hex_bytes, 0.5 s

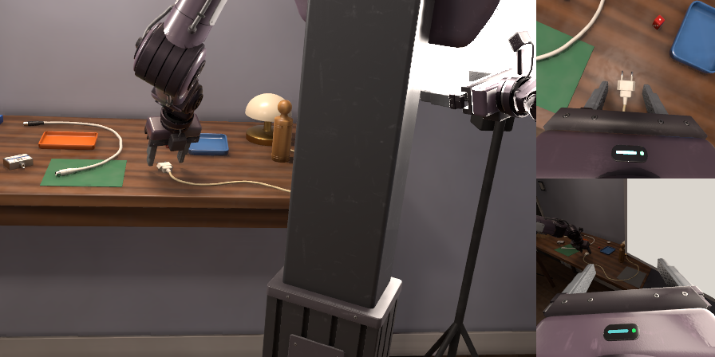R 342 316 1198, -53 16 83, 81 -19 55, 110. L -189 602 1484, -21 87 45, 90 0 43, 60. Base. Camera 635, 3 39 92, 100 -7 0

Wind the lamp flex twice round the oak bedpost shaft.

8008008008008008000007FC7FE8DE800800800735800800800
